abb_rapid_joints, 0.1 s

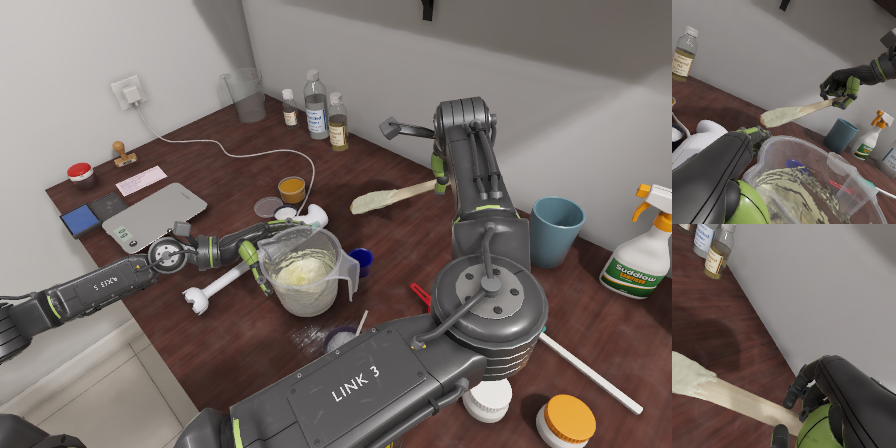R joints 105 65 -102 62 88 -58 12, 585 -552 167, 1 0 -100, 97 -25 1, 8, tips 17 30 107, 18 61 108, 7 45 65, -10 41 58, -22 41 52. L joints 56 1 -70 69 -85 22 -154, 479 -262 90, -38 -85 -38, -88 45 -13, 96, tips 15 27 114, 21 -122 114, 4 -122 115, -12 -122 111, -29 -118 91. Torso joints 304. Camera -7 -397 648, 72 6 -69, 1 -100 -8
T_ROB_R: MoveAbsJ [105.4,65.1,-102.1,61.7,87.6,-57.9,12.2], vmax, fine, tool0;
T_ROB_R: g_MoveTo 8.0;
T_ROB_R: Set_thumb [17.3,29.9,107.1];
T_ROB_R: Set_index [18.4,61.4,108.1];
T_ROB_R: Set_middle [6.7,44.5,64.5];
T_ROB_R: Set_ring [-10.3,41.4,57.7];
T_ROB_R: Set_little [-21.6,41.0,52.2];
T_ROB_L: MoveAbsJ [56.4,1.0,-70.2,69.5,-85.2,22.2,-153.8], vmax, fine, tool0;
T_ROB_L: g_MoveTo 96.0;
T_ROB_L: Set_thumb [14.5,27.0,114.1];
T_ROB_L: Set_index [21.1,-121.6,113.7];
T_ROB_L: Set_middle [3.9,-121.6,115.3];
T_ROB_L: Set_ring [-12.3,-122.2,111.5];
T_ROB_L: Set_little [-28.7,-118.5,91.0];
Set_torso [303.7];

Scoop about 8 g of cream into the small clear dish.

T_ROB_R: MoveAbsJ [107.2,65.2,-101.7,63.1,86.4,-60.2,12.1], vmax, fine, tool0;
T_ROB_R: g_MoveTo 0.0;
T_ROB_R: Set_thumb [18.3,32.9,104.1];
T_ROB_R: Set_index [19.3,56.4,105.1];
T_ROB_R: Set_middle [6.7,44.6,64.5];
T_ROB_R: Set_ring [-10.5,41.6,57.6];
T_ROB_R: Set_little [-21.0,40.2,52.8];
T_ROB_L: MoveAbsJ [56.4,1.1,-70.2,69.7,-85.3,22.1,-153.7], vmax, fine, tool0;
T_ROB_L: Set_thumb [14.6,27.5,113.7];
T_ROB_L: Set_index [21.1,-121.1,114.0];
T_ROB_L: Set_ring [-12.2,-122.8,111.5];
T_ROB_L: Set_little [-28.5,-117.8,91.4];
